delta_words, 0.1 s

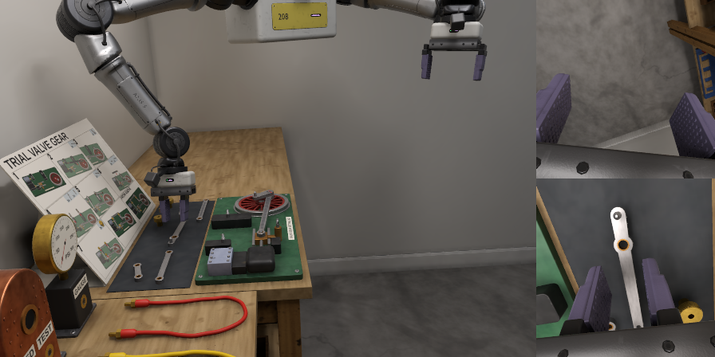R -244 398 975, -1 97 -26, -100 0 5, 33. L 389 106 982, -11 99 -11, -84 -3 54, 94. Base. Camera 450, -2 31 95, 100 6 0

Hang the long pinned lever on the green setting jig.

R down 5 tipaway 0 L right 0 B500500500
